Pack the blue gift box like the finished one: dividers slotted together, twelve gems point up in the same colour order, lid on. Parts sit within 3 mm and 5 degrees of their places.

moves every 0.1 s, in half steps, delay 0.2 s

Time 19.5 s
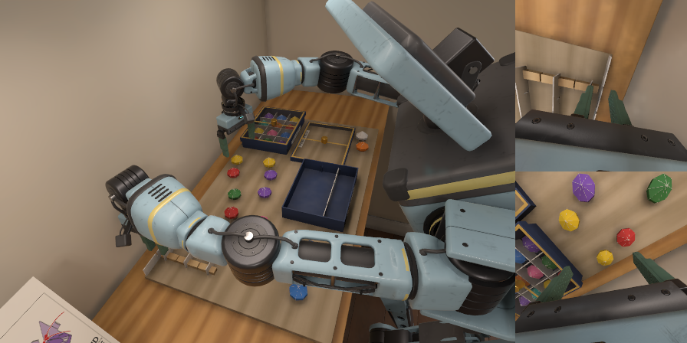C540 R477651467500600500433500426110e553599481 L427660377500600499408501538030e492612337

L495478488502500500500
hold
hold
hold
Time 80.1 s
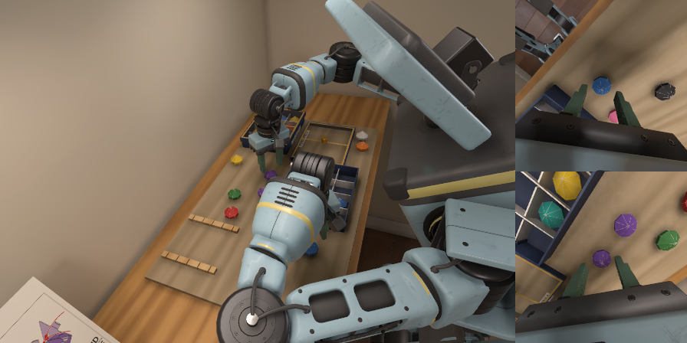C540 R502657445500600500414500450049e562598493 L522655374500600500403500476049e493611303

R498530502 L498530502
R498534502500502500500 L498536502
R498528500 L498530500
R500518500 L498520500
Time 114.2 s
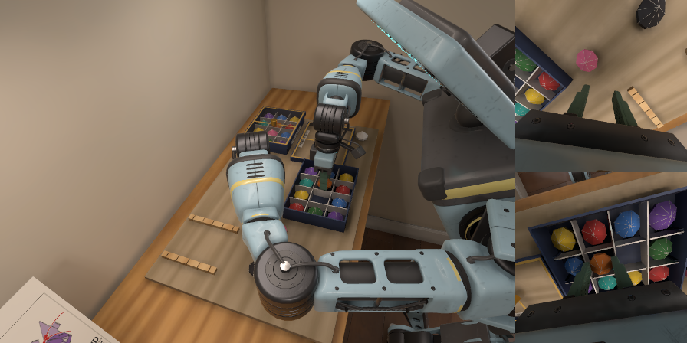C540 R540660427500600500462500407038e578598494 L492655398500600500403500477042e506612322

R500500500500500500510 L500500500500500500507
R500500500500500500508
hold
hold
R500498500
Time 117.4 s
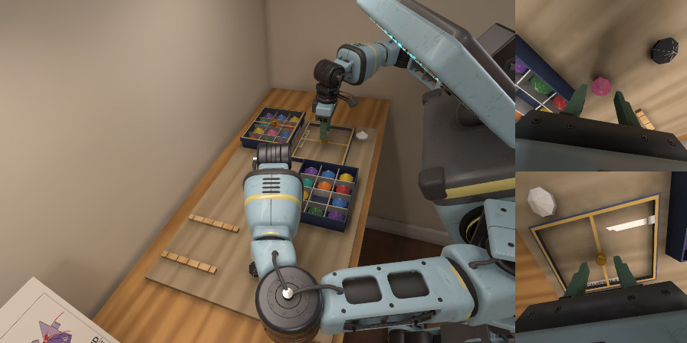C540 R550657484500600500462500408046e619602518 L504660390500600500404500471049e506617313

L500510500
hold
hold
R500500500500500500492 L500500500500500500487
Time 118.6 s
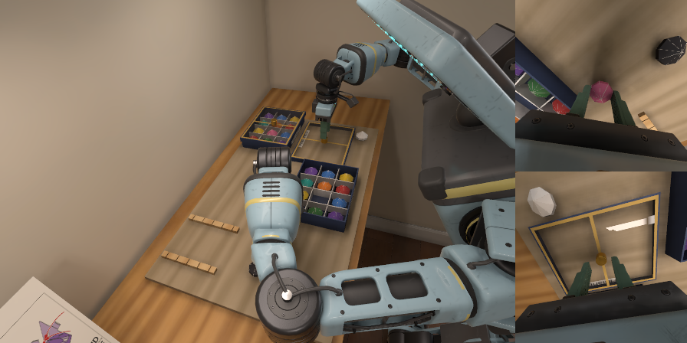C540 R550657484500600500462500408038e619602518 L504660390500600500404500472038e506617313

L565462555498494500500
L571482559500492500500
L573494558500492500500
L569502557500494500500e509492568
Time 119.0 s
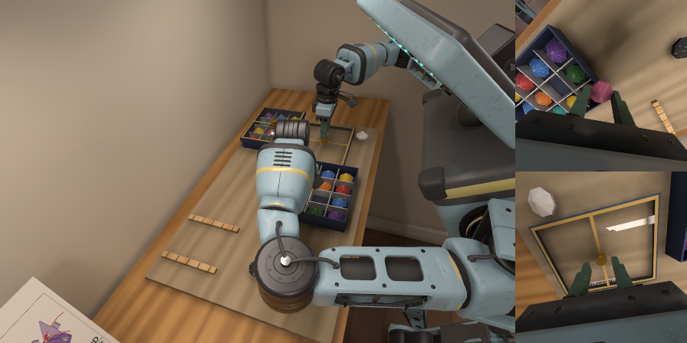C540 R550657484500600500462500408038e619602518 L519650402500600500406500467038e506610328

L560508549500494500500
L546508538
L529506525502498500500
L515506513502498500500
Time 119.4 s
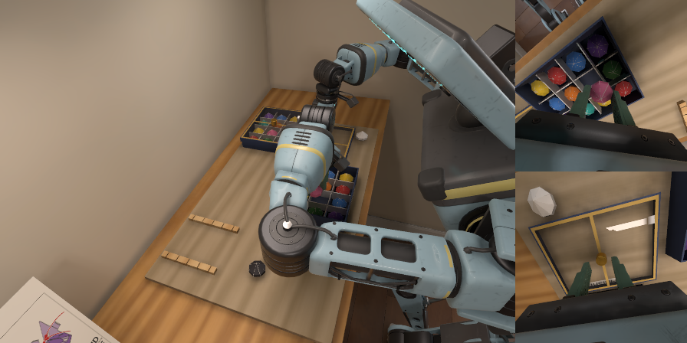C540 R550657484500600500462500408038e619602518 L531650412500600499407499463038e508609339

L506502504
hold
hold
hold
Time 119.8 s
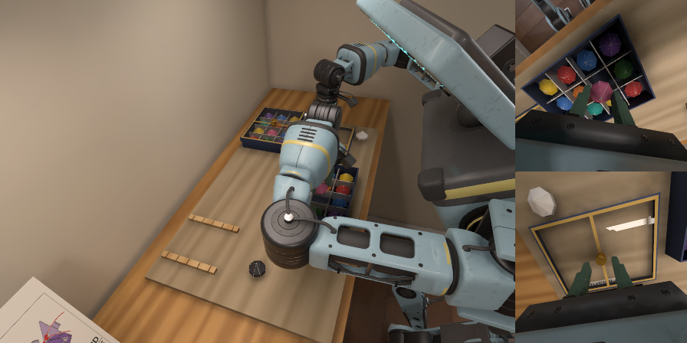C540 R550657484500600500462500408038e619602518 L534651415500600500408500462038e509610343

hold
R500508500 L500510500
R500516500 L500520498
R498524500 L500530498
R498528500 L500532498
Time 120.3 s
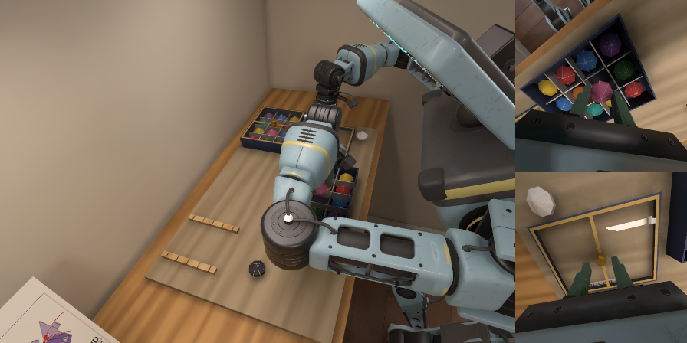C540 R550658484500600500462500408038e619602518 L534653415500600500408500462038e509610343

R500524500 L500524500
R500514500500502500500 L502514500
R500506500
L500502500
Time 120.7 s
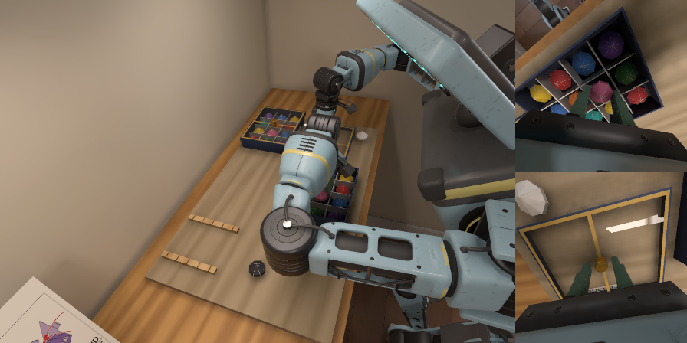C540 R550663484500600500461500408038e619604518 L534658414500600500408500462038e508614342

hold
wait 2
R500500500500500500462 L500500500500500500508
hold
hold
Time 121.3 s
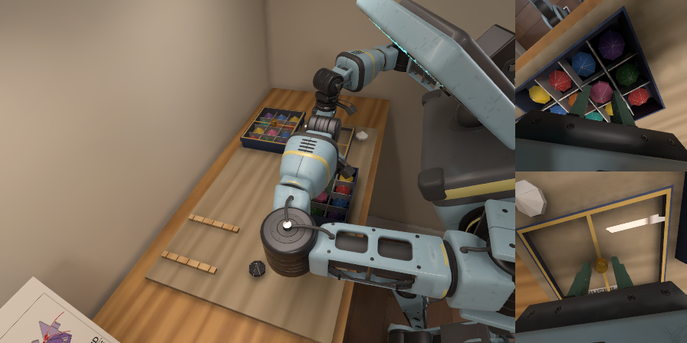C540 R550664484500600500461500408038e619605518 L534659414500600500408500462038e508614342

hold
hold
hold
hold
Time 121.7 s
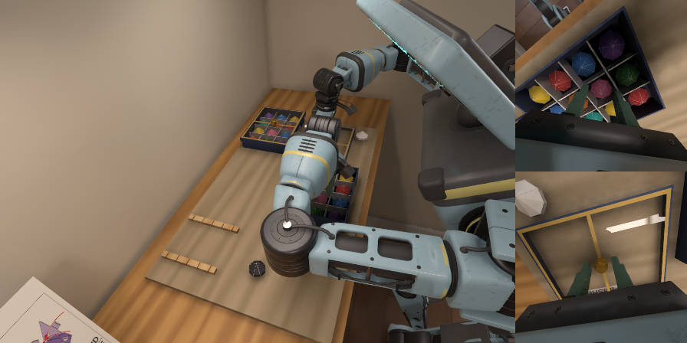C540 R550664484500600500461500408031e619605518 L534659414500600500408500462046e508614342

hold
R500488500 L500492500
R500468500 L500478500
R497446488 L498460496
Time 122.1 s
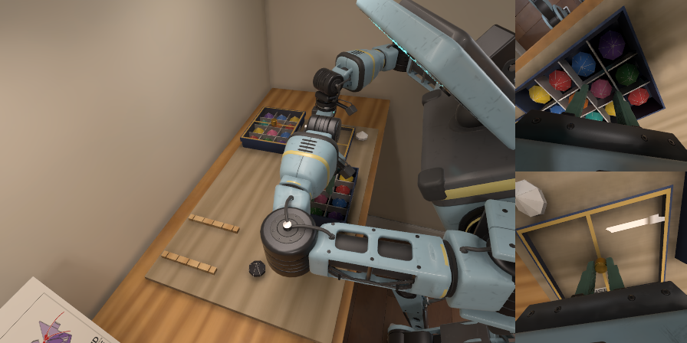C540 R550663484500600500461500408021e619605518 L534659414500600500408500462046e508614342

R495430472e482466491 L494442490
R491434446e465464486 L485438475
R484452419498498498500e447468479 L476446455e492452450
R481476403e433476473 L467464438e489454430
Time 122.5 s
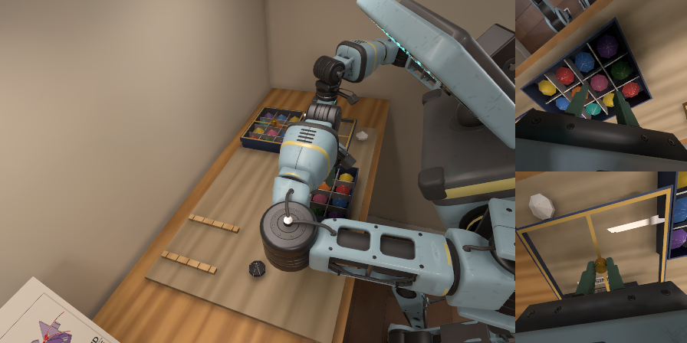C540 R549651480500600500461500408021e617600517 L533648413500600500408500462046e508610342

R479490397498500498500e428480467 L460480428e492474422
R479500395e426486464 L458492424
R479504395498500500500e424492458 L458498424
R479508397496500500500e428492454 L460504426
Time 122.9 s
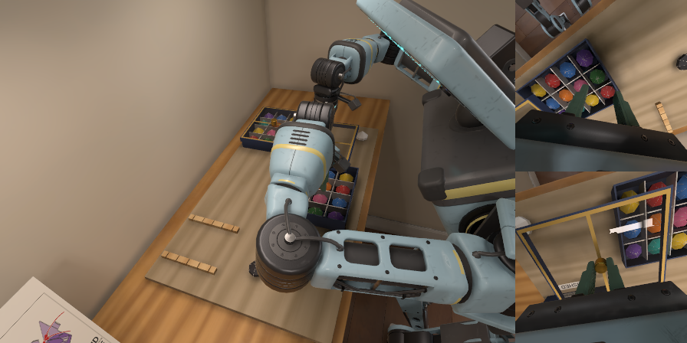C540 R545646458501600499461499408021e603595511 L525642399500600500407500462046e506602328

R479510397496500498500e427494448 L462508426
R481508403e431494443 L465508434
R482508413e439498445 L469508443
R487506431498498500500e454496452 L478506457
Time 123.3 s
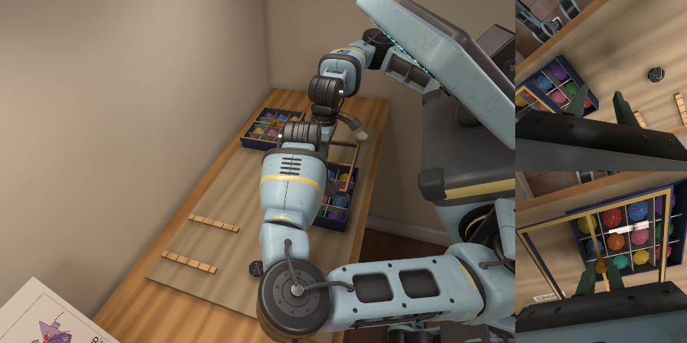C540 R540648436502600497461498408021e587593501 L517643382500600501407500462046e507604309

R492504456 L487504475
R495500478498500500500 L493502488
R498500492 L498500496
hold
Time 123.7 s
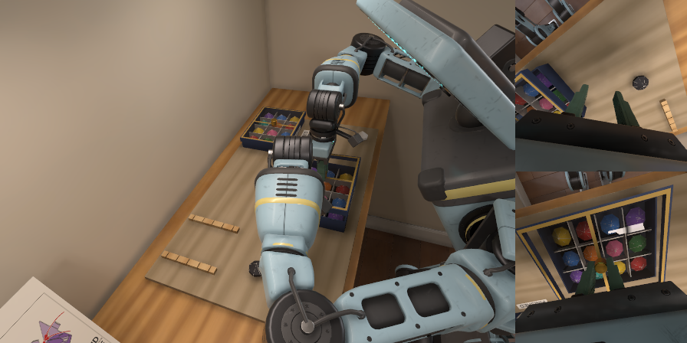C540 R537649422503600496462498408021e576592490 L512644374500600500407500462046e509605299

L500500500
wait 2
R500512500
R500524500
R500520496
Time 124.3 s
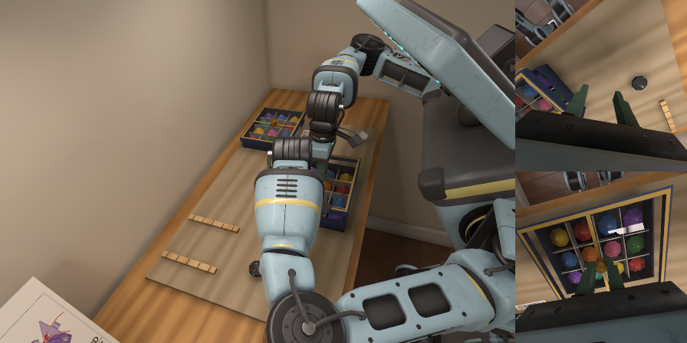C540 R537649422503600496462497408021e576592490 L512644374500600500407500462046e509605298

R502506492
R502502494502500502500
R502504498504500502500
R500506500506500502500
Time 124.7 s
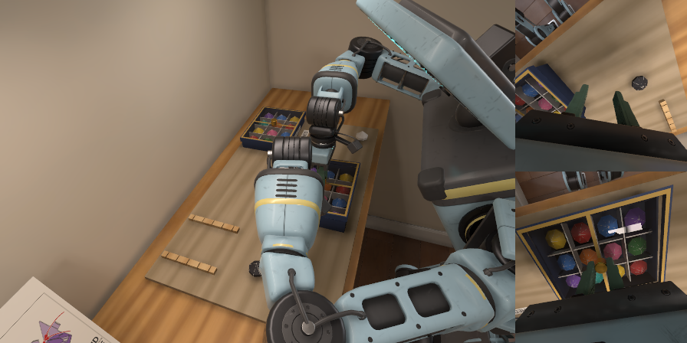C540 R537653421503600496462497408021e575594489 L512644374500600500407500462046e509605298

R500508500506500504500
R500510500
R500512502
R500512502
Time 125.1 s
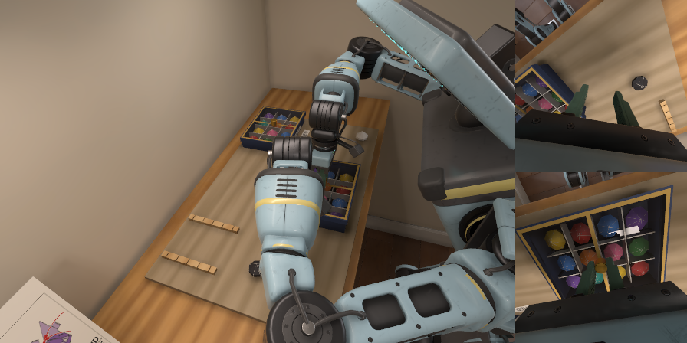C540 R537654421501600500462500408021e574593488 L512644374500600500407500462046e509605298

R500510500
R500506500
hold
hold
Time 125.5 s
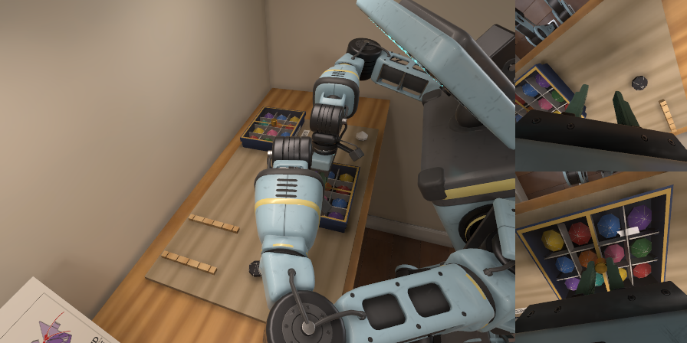C540 R537657421500600500462500408021e574595488 L512644374500600500407500462046e509605298

hold
hold
R500504500500500498517
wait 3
R500488500
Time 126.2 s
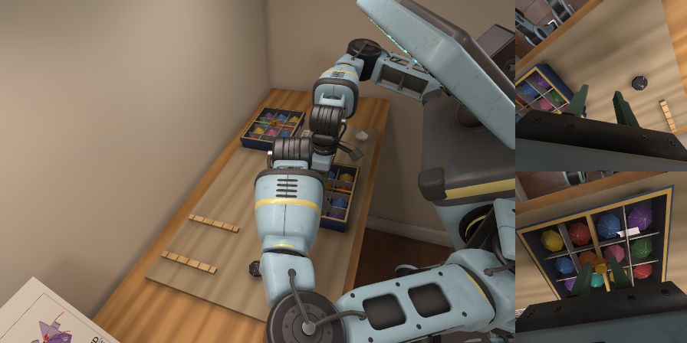C540 R537657421501600500462500408038e574595488 L512644374500600500407500462046e509605298

R500468500
R504450510
R509440526e527468521
R517446551e542470534
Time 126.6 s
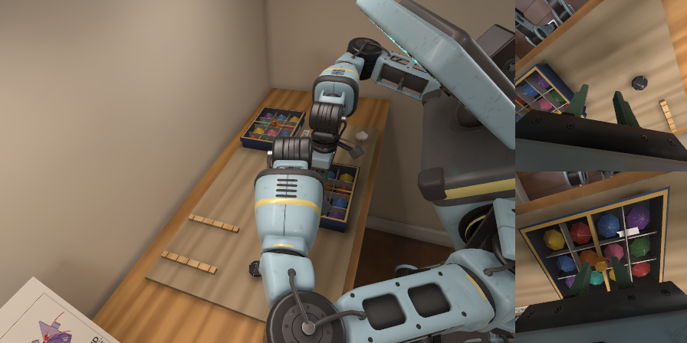C540 R537654421501600500462500408038e574594488 L512644374500600500407500462046e509605298

R524468577
R529488593
R533498599500500500500
R533504599e581516560
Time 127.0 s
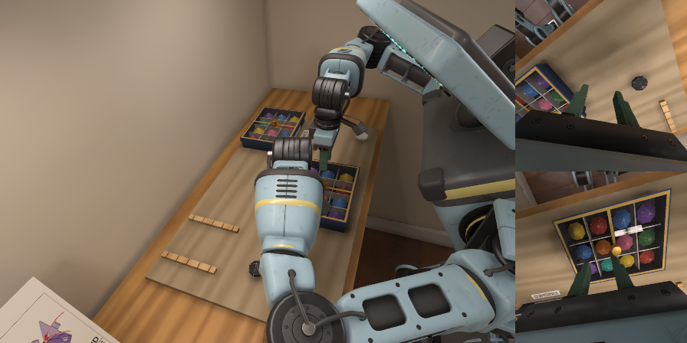C540 R542643434501600500462500408038e587589500 L512644374500600500407500462046e509605298

R531508599e583514552
R529508593e578518544
R526508585e570520535
R521508565e555512523
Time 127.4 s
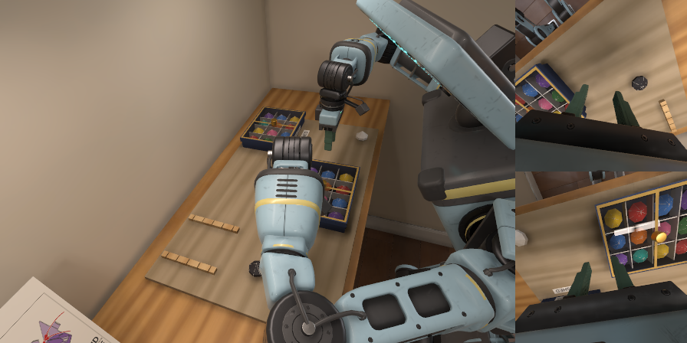C540 R548644454500600500462500408038e601592509 L512644374500600500407500462046e509605298

R514504541
R505500522
R500502508
hold
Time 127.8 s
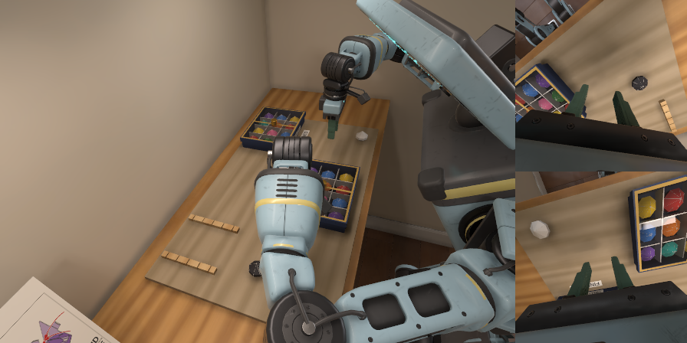C540 R553645468501600500462500408038e613595515 L512644374500600500407500462046e509605298

R500500500
hold
hold
hold
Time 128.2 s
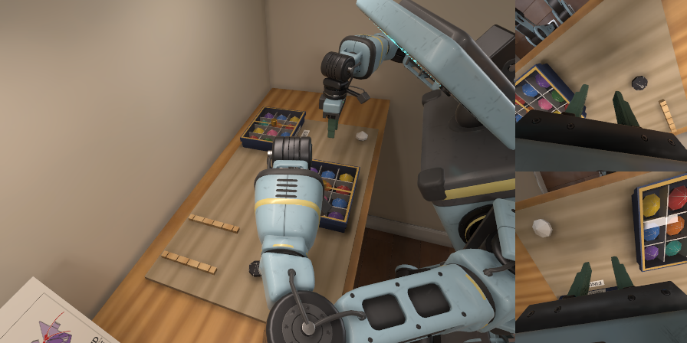C540 R553646469501600500462500408038e614596515 L512644374500600500407500462046e509605298

hold
hold
hold
hold
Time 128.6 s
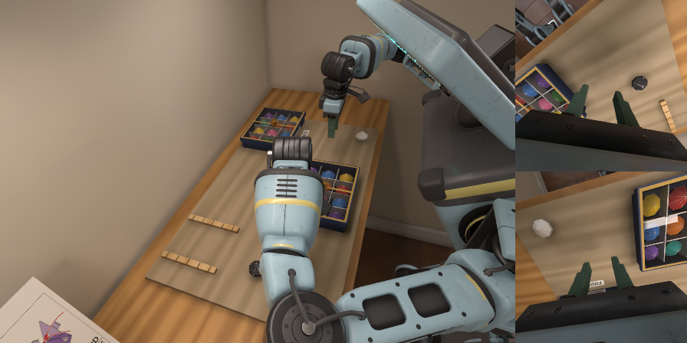C540 R553645469501600500462500408038e614596515 L512644374500600500407500462046e509605298

hold
hold
hold
hold
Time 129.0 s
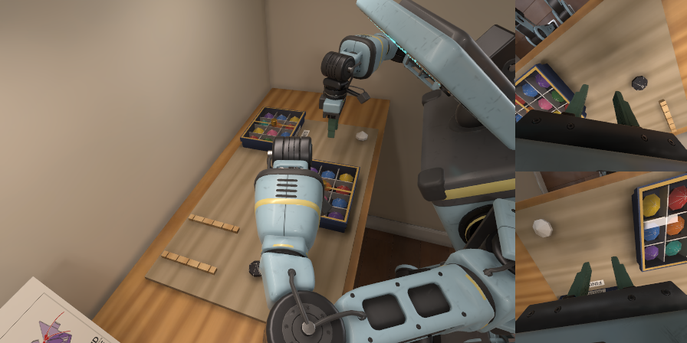C540 R553645469501600500462500408038e614596515 L512644374500600500407500462046e509605298

done
